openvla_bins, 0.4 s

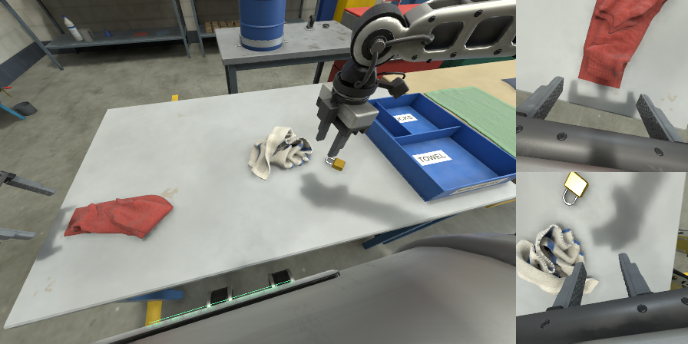R 165 -68 410, 0 58 81, 30 77 -56, 46. L -510 92 397, 33 48 81, 27 78 -57, 100. Base. Head -14 54. Camera 454, 0 -59 -81

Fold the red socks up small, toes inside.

128 128 128 128 128 128 106 143 138 149 128 135 141 233 128 128 128 128 128
